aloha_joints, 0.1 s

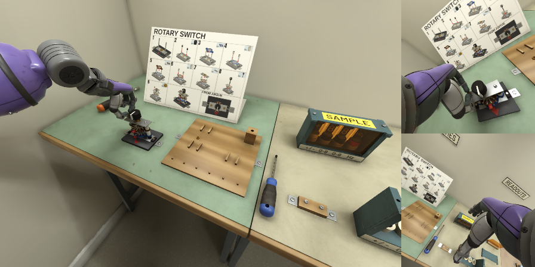R joints 158 28 -65 99 -86 115 -108, 415 -64 425, 0 0 -100, 100 0 0, 96, tips 15 -12 123, 21 106 124, 4 106 125, -13 107 122. L joints 122 91 -91 113 68 -59 37, 484 429 77, 0 0 -100, -99 -17 -1, 0, tips 18 -34 106, 19 -55 108, 7 -44 64, -10 -42 58. Torso joints 367. Base. Head 25 42. Camera 181 35 395, 67 31 -67, 42 -91 0
[2.136, 1.594, -1.597, 1.972, 1.193, -1.028, 0.650, 0.00, 0.018, -0.034, 0.106, 0.019, -0.055, 0.108, 0.007, -0.044, 0.064, -0.010, -0.042, 0.058, 2.760, 0.494, -1.130, 1.728, -1.492, 2.007, -1.890, 1.00, 0.015, -0.012, 0.123, 0.021, 0.106, 0.124, 0.004, 0.106, 0.125, -0.013, 0.107, 0.122, 0.367, 0.000, 0.000, 0.000, 0.436, 0.734]

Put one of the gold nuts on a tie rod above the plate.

[2.130, 1.596, -1.601, 1.974, 1.186, -1.020, 0.657, 0.00, 0.018, -0.037, 0.105, 0.019, -0.051, 0.106, 0.007, -0.044, 0.064, -0.010, -0.041, 0.059, 2.760, 0.494, -1.130, 1.728, -1.493, 2.007, -1.890, 1.00, 0.015, -0.012, 0.123, 0.021, 0.106, 0.124, 0.004, 0.106, 0.125, -0.013, 0.107, 0.122, 0.367, 0.000, 0.000, 0.000, 0.436, 0.734]
